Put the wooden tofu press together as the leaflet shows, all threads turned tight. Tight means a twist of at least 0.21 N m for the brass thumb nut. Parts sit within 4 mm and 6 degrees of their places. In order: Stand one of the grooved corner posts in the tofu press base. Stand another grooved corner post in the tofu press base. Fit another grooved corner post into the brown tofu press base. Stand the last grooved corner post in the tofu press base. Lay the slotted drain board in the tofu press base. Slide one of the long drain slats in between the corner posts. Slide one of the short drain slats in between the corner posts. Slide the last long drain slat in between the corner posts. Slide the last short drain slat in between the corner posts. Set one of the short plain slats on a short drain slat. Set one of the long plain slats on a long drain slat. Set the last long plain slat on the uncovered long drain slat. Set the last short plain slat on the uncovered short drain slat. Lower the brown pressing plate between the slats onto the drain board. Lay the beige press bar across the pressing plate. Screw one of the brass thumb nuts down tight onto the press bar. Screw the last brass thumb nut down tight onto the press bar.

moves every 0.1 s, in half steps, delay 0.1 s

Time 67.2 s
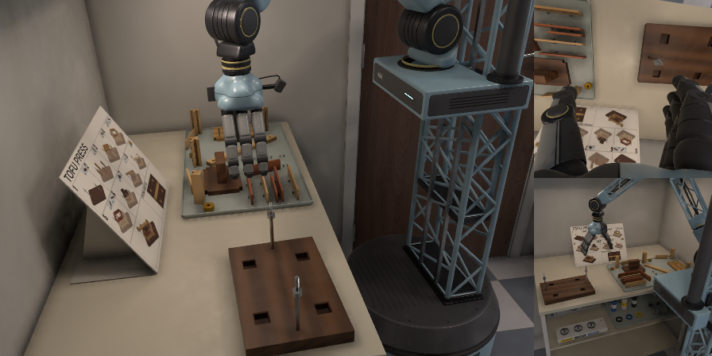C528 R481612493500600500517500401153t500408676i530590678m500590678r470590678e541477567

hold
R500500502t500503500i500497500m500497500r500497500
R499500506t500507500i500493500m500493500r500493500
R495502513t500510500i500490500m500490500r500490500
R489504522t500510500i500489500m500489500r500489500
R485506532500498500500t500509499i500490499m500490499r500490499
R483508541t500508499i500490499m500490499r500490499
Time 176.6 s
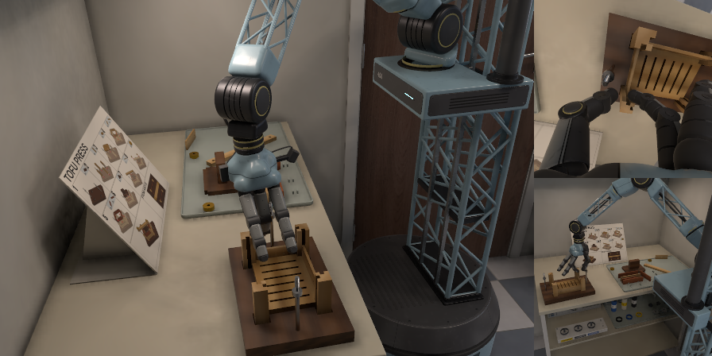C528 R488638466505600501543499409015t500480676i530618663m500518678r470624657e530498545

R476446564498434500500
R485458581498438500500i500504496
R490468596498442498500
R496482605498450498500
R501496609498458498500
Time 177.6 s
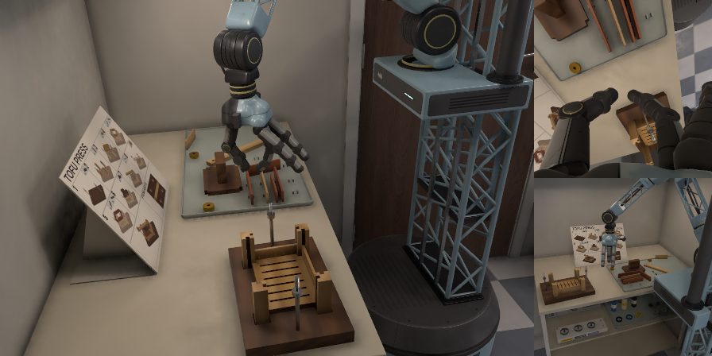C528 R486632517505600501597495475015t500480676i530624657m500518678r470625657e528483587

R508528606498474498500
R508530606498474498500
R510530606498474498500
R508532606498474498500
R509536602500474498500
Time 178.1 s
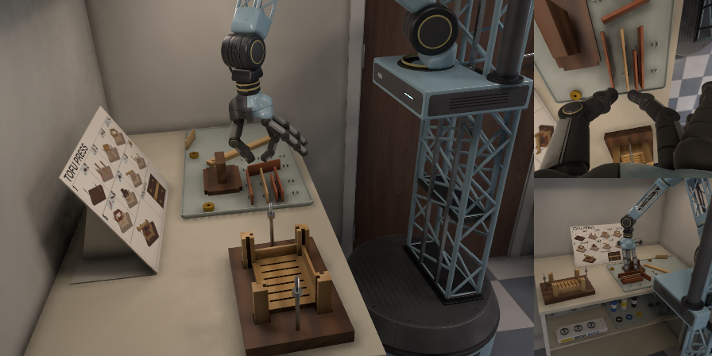C528 R488640546507600500600493500015t500480676i530624657m500518678r470625657e527482606

R506540585500478498500
R506542565500484498500
R504536538500492500500
R502526517
R500512502
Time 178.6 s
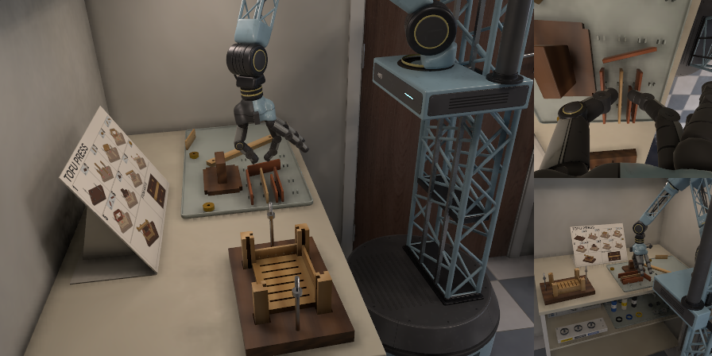C528 R490650560508600500599492512015t500480676i530624657m500518678r470625657e524486614

R500506500
hold
R500502500
hold
hold
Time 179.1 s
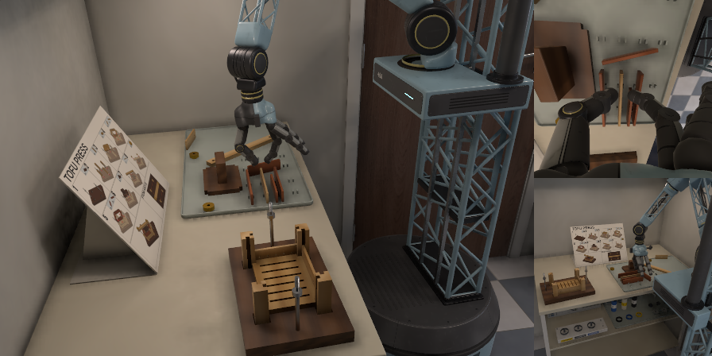C528 R489651560508600501599492512015t500480676i530624657m500518678r470625657e523487613

hold
R500508500
R500522500500498500500
R500536500
R500544498500500500500
R500538500
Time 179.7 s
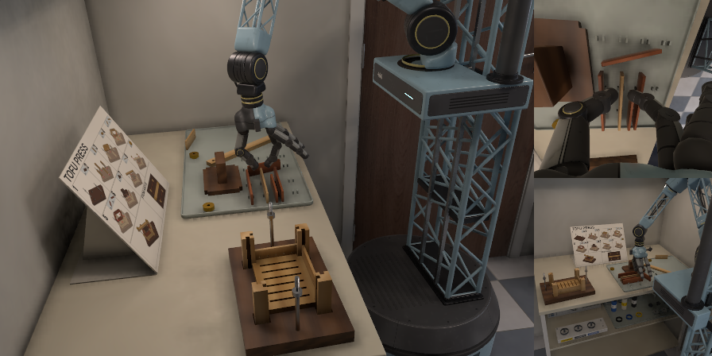C528 R489656560508600501599492513015t500480676i530624657m500518678r470625657e519491611

R500528500
hold
R502504500
hold
hold
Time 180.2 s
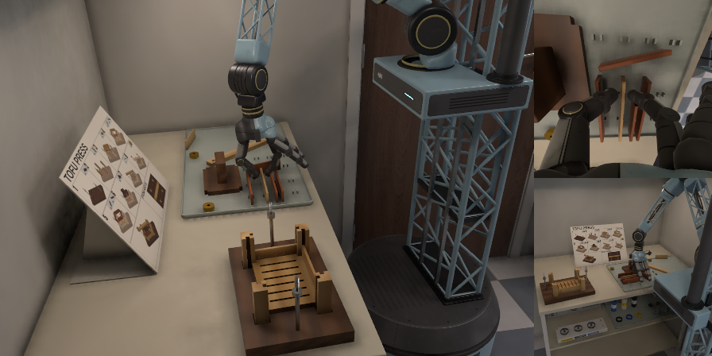C528 R489661560508600501599492513015t500480676i530624657m500518678r470625657e517493610

R500502500t500502500m500499500
Rt500505500m500495500
hold
Rt500505500m500495500
R500500500t500505500m500495500
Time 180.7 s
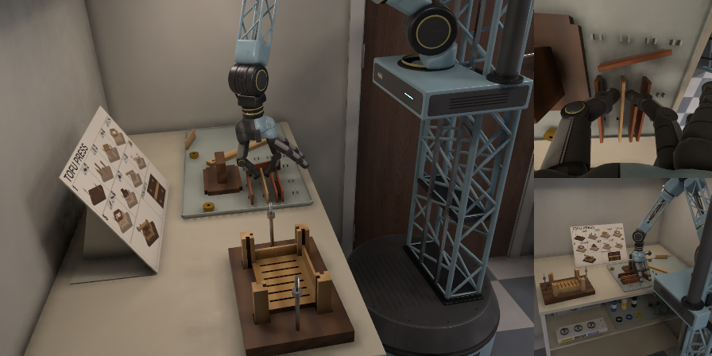C528 R489662560508600501599492513007t500484676i530624657m500514678r470625657e517493610

Rt500505500m500495500
Rt500505498i500499501m500493497r500499501
Rt500514493i500495505m500477488r500494505
Rt500523487i500493506m500464478r500493506
Rt500526485i500493506m500461475r500492506
R500498500t500526486i500492506m500460475r500492506
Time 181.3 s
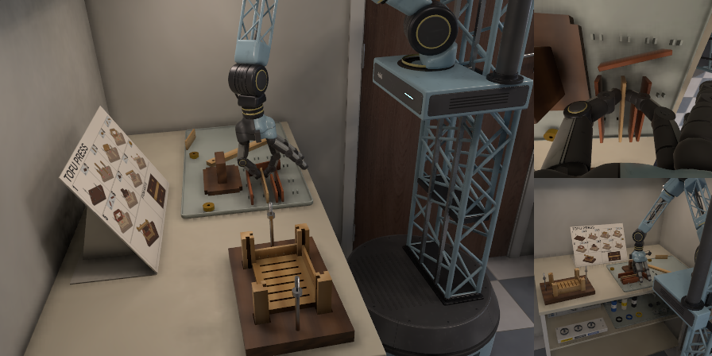C528 R489662560508600501599492513000t500488675i530620661m500511677r470619661e517493610

R500488500i500492506r500492506
R500474498i500492506r500492505
R501452488500506500500i500492505r500492505
R498436473500516500500i500492505r500492505
R496430444500534500500i500493504r500492505
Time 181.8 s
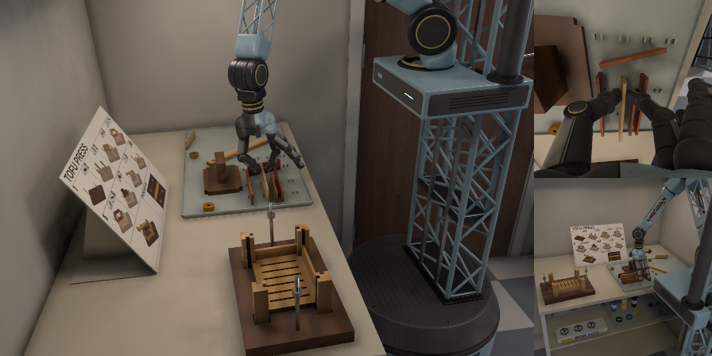C528 R489654559508600501599492509000t500488675i530608670m500511677r470607669e522488610

R495436419500550500500i500493504r500492505
R495446401500558498500i500494503r500492504
R494454394500562498500
R496460395498564500500i500496502r500496502
R495462392498564500500
